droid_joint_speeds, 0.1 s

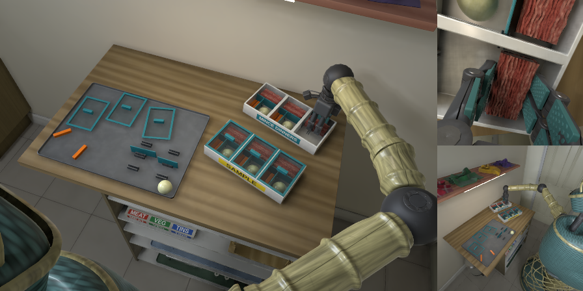R joints 109 55 61 76 -79 -77 -44, 857 -538 41, 5 -3 -100, 87 -48 6, 46. Torso joints 591. Base. Camera 43 -258 954, 58 5 -82, 16 -99 5

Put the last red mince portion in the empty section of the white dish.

[-0.01, 0.01, -0.01, 0.02, -0.01, 0.03, 0.02, 0.59, 0.000, 0.000, 0.000, 0.00]
